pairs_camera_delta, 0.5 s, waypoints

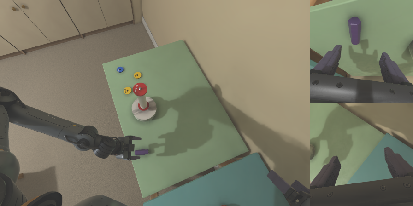R 442 265 476, -1 -27 96, 91 40 12, 94. L -91 233 728, 52 28 80, 3 -95 31, 82. Base. Head 19 69. Camera 856, 0 -36 -93

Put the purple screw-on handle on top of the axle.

R: position x=+0 y=+0 z=+0 | L: position x=-4 y=+29 z=+17 rotation rx=-3.0 ry=+0.3 rz=-6.3 | base forward=+0 left=+0 turn_left=+0.0
